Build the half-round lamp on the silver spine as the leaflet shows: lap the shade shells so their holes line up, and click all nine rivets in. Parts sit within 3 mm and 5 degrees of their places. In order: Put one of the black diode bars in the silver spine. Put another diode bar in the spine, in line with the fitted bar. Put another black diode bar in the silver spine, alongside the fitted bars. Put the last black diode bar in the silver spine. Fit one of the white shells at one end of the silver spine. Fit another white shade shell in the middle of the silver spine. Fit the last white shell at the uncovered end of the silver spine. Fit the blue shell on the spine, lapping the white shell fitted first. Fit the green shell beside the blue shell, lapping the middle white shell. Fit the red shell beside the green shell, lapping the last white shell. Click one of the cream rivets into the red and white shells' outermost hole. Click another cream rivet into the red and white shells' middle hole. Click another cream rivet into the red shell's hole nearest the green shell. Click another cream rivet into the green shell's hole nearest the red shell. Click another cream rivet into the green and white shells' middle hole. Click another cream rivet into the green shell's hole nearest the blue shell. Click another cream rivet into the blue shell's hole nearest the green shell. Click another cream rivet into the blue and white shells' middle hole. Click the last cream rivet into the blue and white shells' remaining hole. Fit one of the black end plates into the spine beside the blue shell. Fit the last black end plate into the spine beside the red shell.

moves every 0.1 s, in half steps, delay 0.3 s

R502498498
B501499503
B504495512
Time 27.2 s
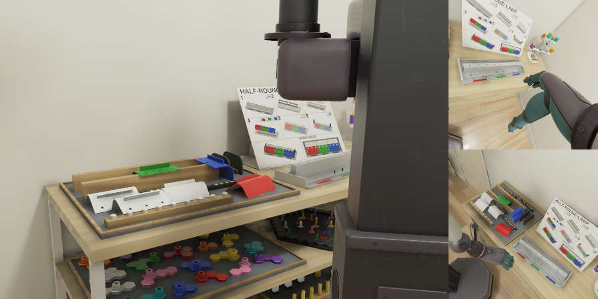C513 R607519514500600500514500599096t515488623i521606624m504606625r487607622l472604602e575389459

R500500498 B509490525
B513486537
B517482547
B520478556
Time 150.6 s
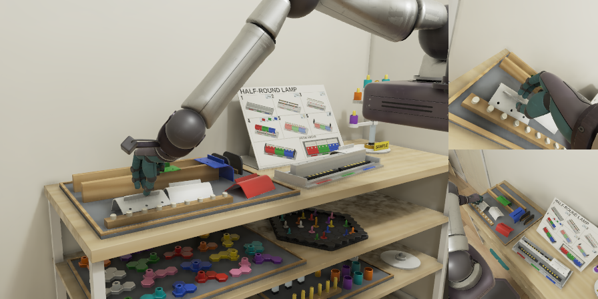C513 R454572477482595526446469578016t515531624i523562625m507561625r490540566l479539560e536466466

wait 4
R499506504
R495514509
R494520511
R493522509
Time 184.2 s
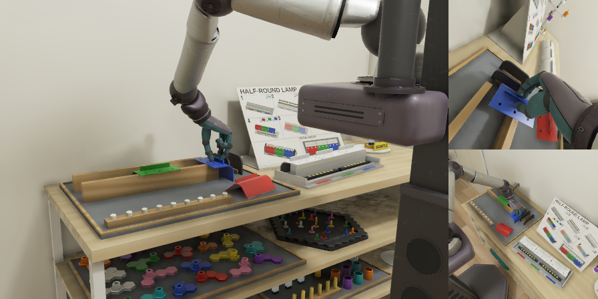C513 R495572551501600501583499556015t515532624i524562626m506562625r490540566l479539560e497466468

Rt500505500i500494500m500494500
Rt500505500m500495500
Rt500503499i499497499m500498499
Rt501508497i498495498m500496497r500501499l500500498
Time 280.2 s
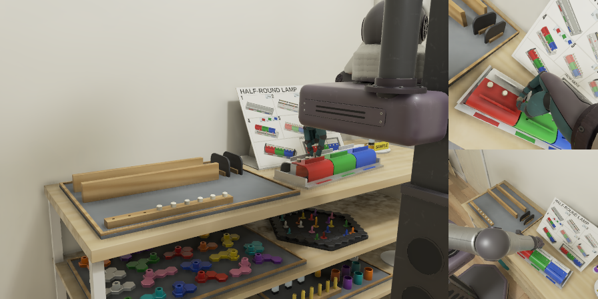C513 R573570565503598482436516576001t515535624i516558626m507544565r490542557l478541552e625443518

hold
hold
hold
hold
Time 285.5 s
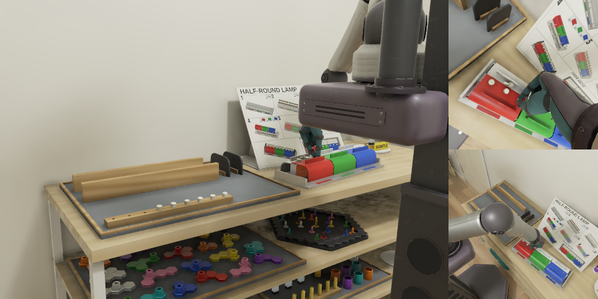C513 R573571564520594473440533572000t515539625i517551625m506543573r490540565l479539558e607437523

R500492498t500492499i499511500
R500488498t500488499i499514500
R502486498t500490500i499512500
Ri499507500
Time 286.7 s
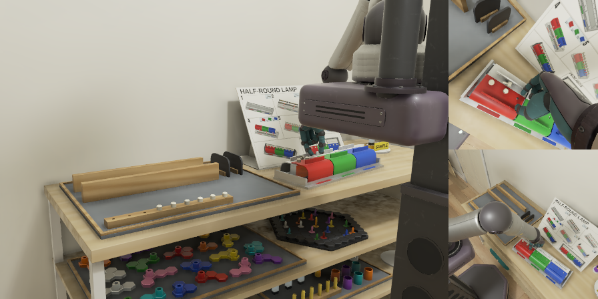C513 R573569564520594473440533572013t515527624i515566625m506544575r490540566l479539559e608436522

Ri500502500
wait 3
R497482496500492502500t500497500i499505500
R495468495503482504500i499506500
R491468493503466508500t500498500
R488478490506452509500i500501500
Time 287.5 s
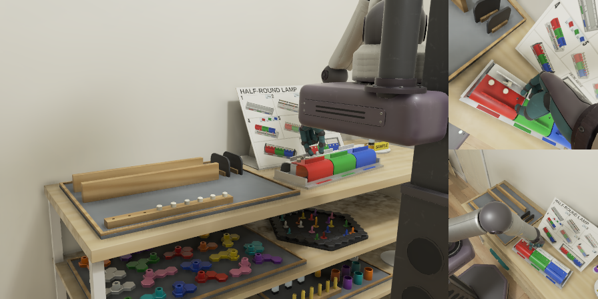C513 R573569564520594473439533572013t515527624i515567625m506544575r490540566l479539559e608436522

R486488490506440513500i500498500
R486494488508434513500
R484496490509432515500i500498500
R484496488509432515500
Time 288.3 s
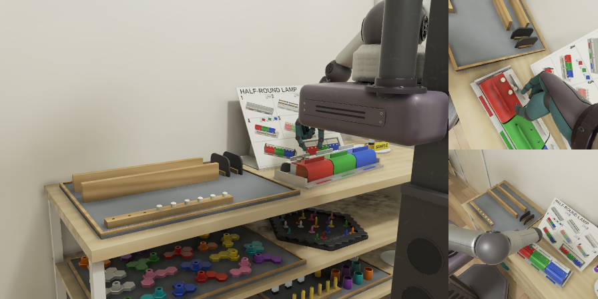C513 R569565562519598490407521528017t515524624i515570625m506543574r490540566l479539559e632450517

R484498490499430516500
R484498490497432517500
R484498490496432515500e497568521
R484498490494432515500
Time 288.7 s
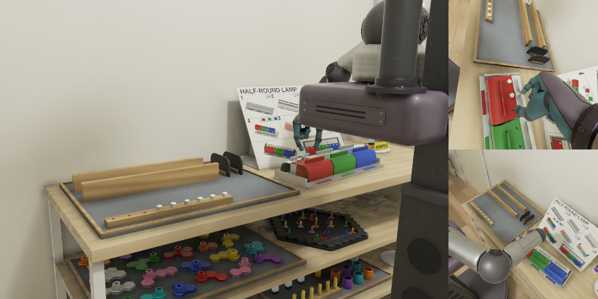C513 R566565561512599498401512491017t515524624i515570625m506543574r490540566l479539559e638462517

R486500490494432515500
R486502490494436515500
R488512492496448513500
R491520493497462509500
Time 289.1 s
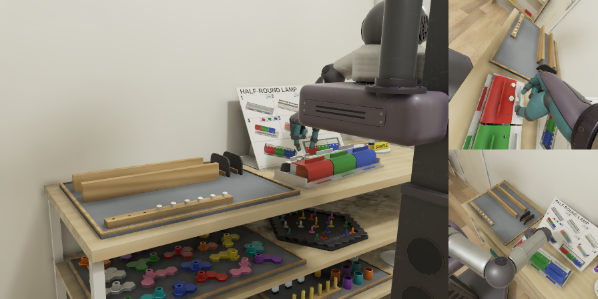C513 R563565560504600499411503454017t515524624i515570625m506543574r490540566l479539559e637473521

R495518495
hold
R500504498
hold
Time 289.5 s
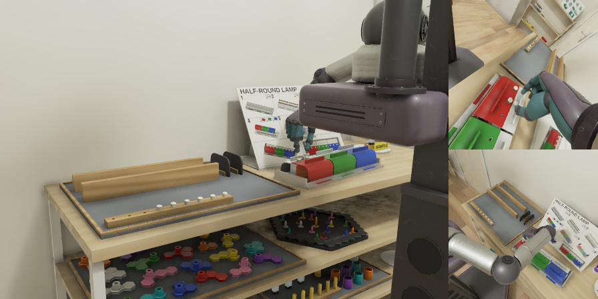C513 R561567559498600498427497431017t515524624i515570625m506543574r490540566l479539559e633478524

hold
hold
hold
hold
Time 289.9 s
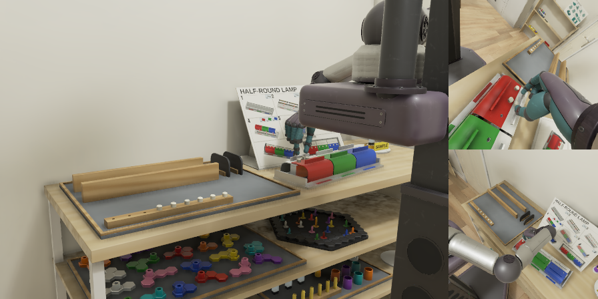C513 R561568559497600497429496430017t515524624i515570625m506543574r490540566l479539559e633479525

hold
R502500498508498509500
R503504495515496518500
R507506493525494526500
R507508493527494530500
R505510493525494528500
R503512495520496523500
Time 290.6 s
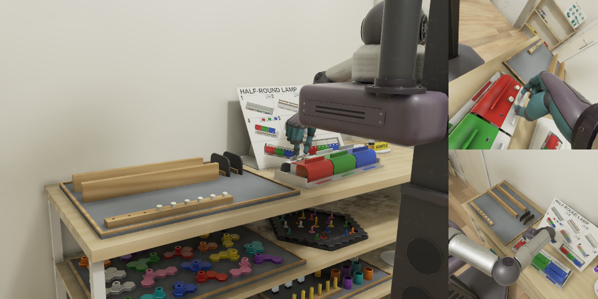C513 R561569559490599504430496428017t515524624i515570625m506543574r490540566l479539559e637480522

R501516496
R502518498507498507500e514524486
R500514498
R500508498
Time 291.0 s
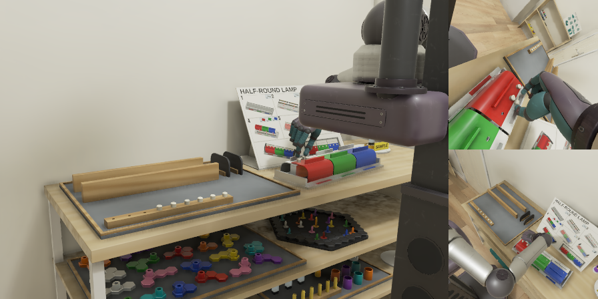C513 R561570559477596515433495426017t515524624i515570625m506543574r490540566l479539559e644485516

hold
Rt499499500
hold
hold
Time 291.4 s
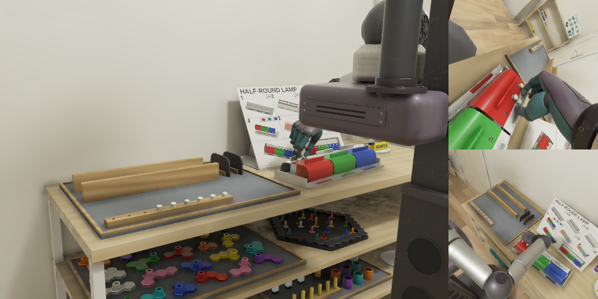C513 R562572559475596516433496426017t516525624i515570625m506543574r490540566l479539559e644487515

Rt499504500i500495500
Rt500504500
Rt500504500i500494500
Rt500505500i500494500
Rt500505500i501494500
Rt500506500i501494500
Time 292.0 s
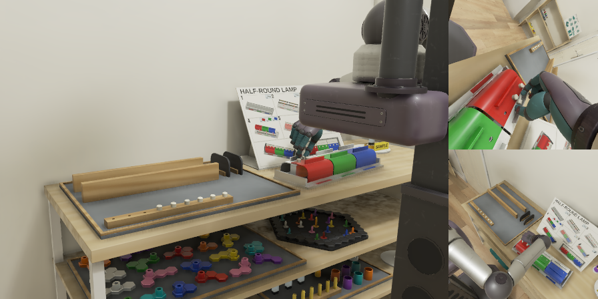C513 R562572559476596517433496426013t515526624i515565626m506543574r490540566l479539559e645487515

Rt500504499i501496499m500500499
Rt501508498i501493498m500500497r500500497l501501498
Rt500507498
Rt500507498m500500497r500500497l501500497
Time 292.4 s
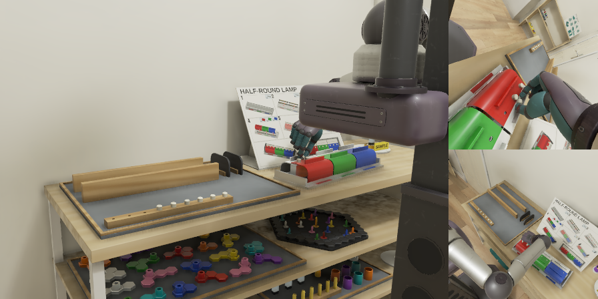C513 R562572559476596517433496426008t515529625i516560626m506543575r490540566l479539559e645487515

Rm500500497r500500497l500500498
Rm500500497r500500497l500500498
Rm500500497l500501498
Rm500500497r500501498
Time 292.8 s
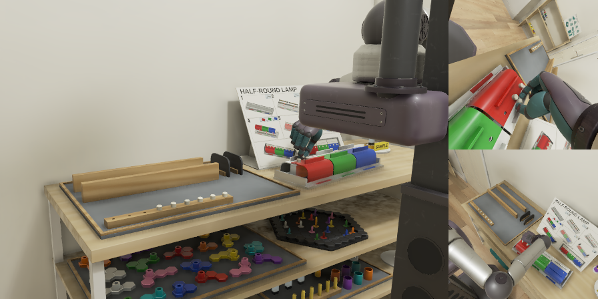C513 R562572559475596516433496426006t515530624i516558625m506544570r490540562l479539556e644487515

hold
Rt500503499i500498499m500500499
R500500498t500499500i500499500m500500502r500499501l500499501
R500498498499498494500t500498500i500502500m500500502
R500496500500492486500t500498500
R500494502500486478500
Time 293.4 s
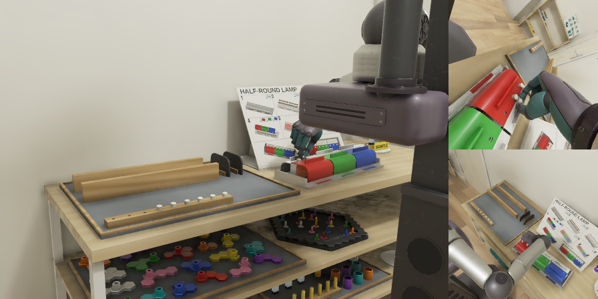C513 R561572559475596516433495426006t515530624i516558625m506544567r490541560l479540554e644487515

R499494504502482475500i500501500
R498494502500486478500
R498496500502490486500
hold
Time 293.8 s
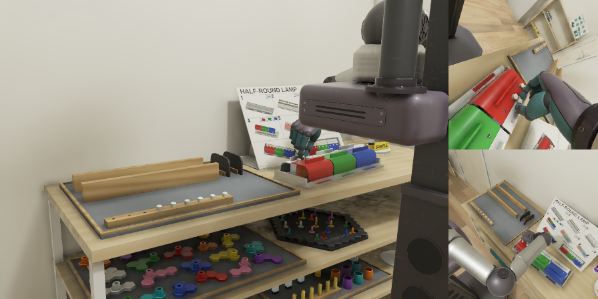C513 R562572559484597515438501422009t516528624i516559625m506544569r490540561l478539555e640483519

Rt498499500
hold
R500498498500500500500t497498500
hold
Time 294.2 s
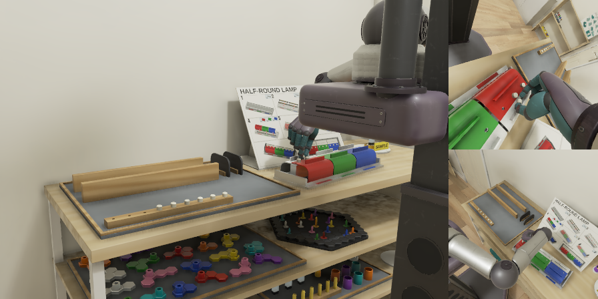C513 R562571560489598515441506419008t517529624i516560625m506544569r490540561l478539555e637480522

hold
Rt498503501i500497501m500500505r500500505l501500504
hold
R500500498t499504500i500495500m500500504
Rt499506500i501493499l500500501
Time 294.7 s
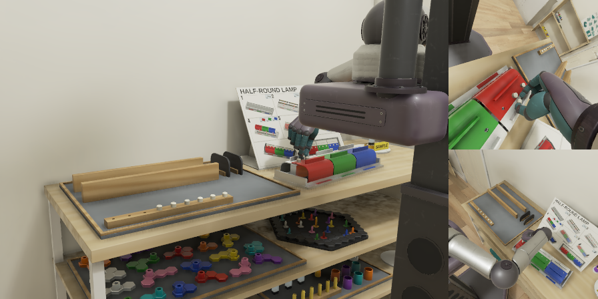C513 R562571560489598515441506419008t516528624i516560625m506544569r490540561l478539555e637480522

Rt499502499i500495499
Rt499506499i501494498m500500499r500501499l500500499
Rt499506498m500500497r500500497l500500498
Rt499508498i501493498l501500497
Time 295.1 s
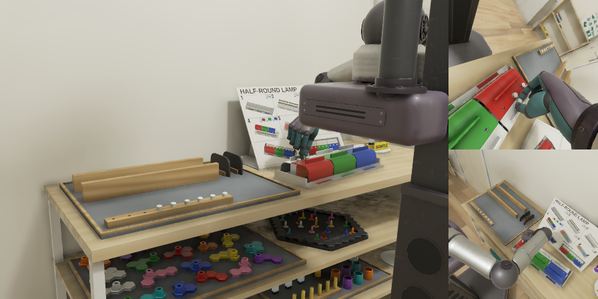C513 R562571560489598515441506419003t516531625i516556626m506544574r490540566l479539559e637480522

Rm500500497r500500497
Rt500507498m500500497r500500497l501501498
hold
Rm500500497r500501498l500501498
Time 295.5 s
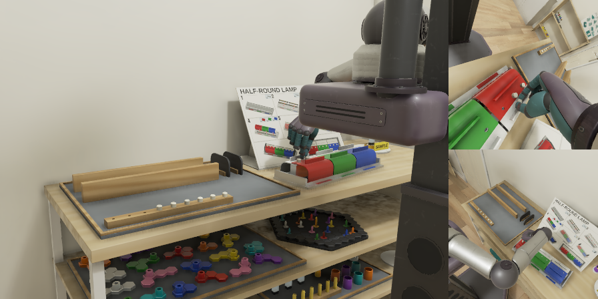C513 R562571560489598515441505419002t516532624i517554626m506544572r490540564l479539557e637480522

hold
R502500500500504500500
R507502503500510500500m500500499r499501499
R511502506500514500500
R516502510500516500500
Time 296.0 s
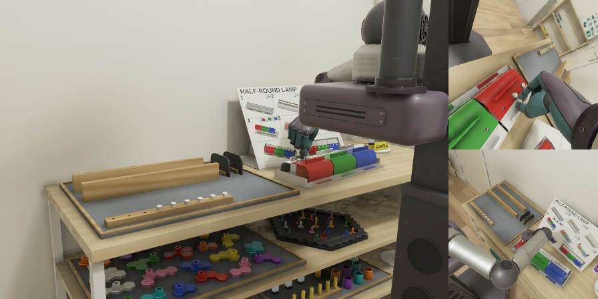C513 R562571560489598515441505419001t516533624i516554626m506544567r491541560l479540554e637480521

R518502513500516500500
R520500513500514500500t500504499
R521500515500512500500t500505499
R521500515t501505499
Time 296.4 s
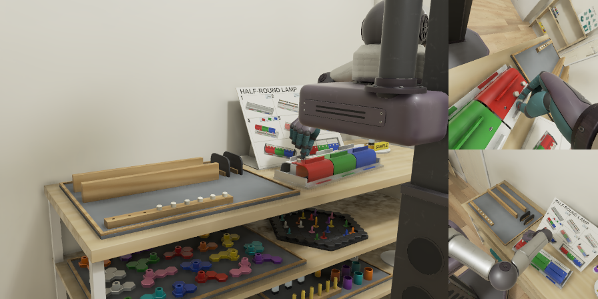C513 R564571561490598515435505424000t515534624i516554626m506544567r490541560l479540554e639480520

R521500515
R521502515l500500499
R521502515
R521500515
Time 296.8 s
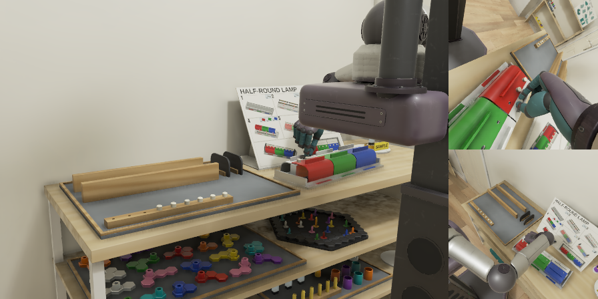C513 R567571564491598515431505428000t516534624i516554626m506544567r490541560l479540554e640480519

R519500515e504512497
R519500515e505510495
R516500512
R512500508
